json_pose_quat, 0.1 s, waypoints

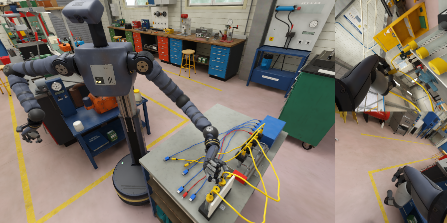R 291 -481 121, 11 3 -99, -4 -100 -4, 17, tips 17 25 106, 17 69 108, 6 43 74, -10 40 66, -21 40 59. L 577 587 248, 82 56 -10, -56 83 0, 0, tips 17 -38 105, 19 -59 105, 6 -46 62, -10 -43 56, -22 -42 51. Base. Camera 901 412 807, -81 -7 -59, -6 100 -4
{"right": {"position": [0.291, -0.481, 0.121], "rotation": [0.018, -0.998, 0.022, -0.055], "gripper": 0.017, "thumb": [0.017, 0.025, 0.106], "index": [0.017, 0.069, 0.108], "middle": [0.006, 0.043, 0.074], "ring": [-0.010, 0.040, 0.066], "little": [-0.021, 0.040, 0.059]}, "left": {"position": [0.577, 0.587, 0.248], "rotation": [0.642, -0.216, 0.708, 0.198], "gripper": 0.000, "thumb": [0.017, -0.038, 0.105], "index": [0.019, -0.059, 0.105], "middle": [0.006, -0.046, 0.062], "ring": [-0.010, -0.043, 0.056], "little": [-0.022, -0.042, 0.051]}, "base": [0.000, 0.000, 0.000]}

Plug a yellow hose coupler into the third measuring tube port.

{"right": {"position": [0.291, -0.482, 0.121], "rotation": [0.017, -0.998, 0.026, -0.053], "index": [0.017, 0.070, 0.108], "middle": [0.006, 0.043, 0.075], "little": [-0.021, 0.039, 0.059]}, "left": {"position": [0.577, 0.588, 0.249], "rotation": [0.637, -0.223, 0.711, 0.198], "thumb": [0.023, -0.064, 0.087], "index": [0.026, -0.030, 0.081], "middle": [0.006, -0.044, 0.063], "ring": [-0.010, -0.042, 0.056], "little": [-0.021, -0.041, 0.052]}, "base": [0.000, 0.000, 0.001]}
